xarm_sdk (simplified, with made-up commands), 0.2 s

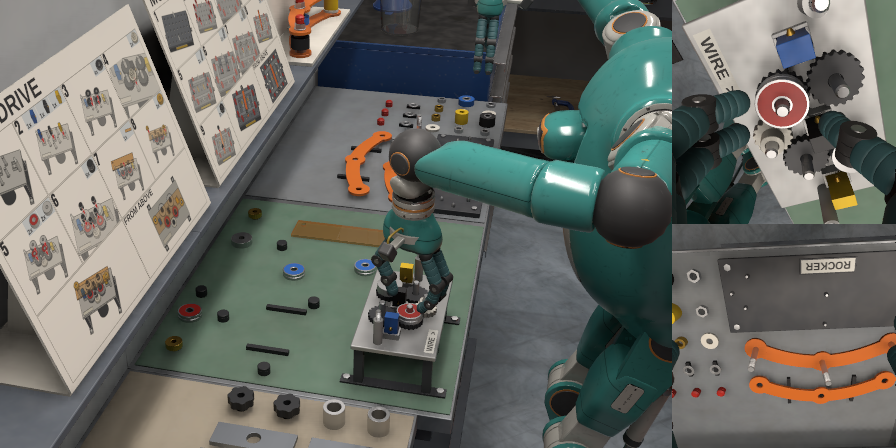R 321 -296 253, 0 0 -100, -1 100 0, 126, tips 0 -75 146, 12 74 147, -12 74 147. L 360 422 134, -1 -3 -100, 92 -38 1, 42, tips 0 30 146, 12 -28 146, -12 -29 147. Base. Camera 216 1522 919, 20 -83 -52, -97 -23 0
right.set_servo_cartesian([321.0, -295.5, 253.1, -180.0, 0.2, -179.5])
right.set_gripper_position(850)
right.move_thumb(0.0, -74.9, 145.6)
right.move_index(11.5, 73.6, 146.7)
right.move_middle(-11.5, 73.6, 146.7)
left.set_servo_cartesian([360.0, 422.1, 133.8, 179.7, 1.6, 67.4])
left.set_gripper_position(282)
left.move_thumb(0.0, 30.3, 145.6)
left.move_index(11.5, -28.3, 146.1)
left.move_middle(-11.5, -29.0, 146.6)
base.move(0.0, 0.0, 0.0)

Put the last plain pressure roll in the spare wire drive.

right.set_servo_cartesian([320.9, -295.6, 253.3, -180.0, 0.2, -179.5])
left.set_servo_cartesian([363.8, 418.9, 140.8, 180.0, 1.2, 67.0])
left.set_gripper_position(459)
left.move_thumb(0.0, 46.3, 145.6)
left.move_index(11.5, -45.3, 147.1)
left.move_middle(-11.5, -45.0, 146.6)
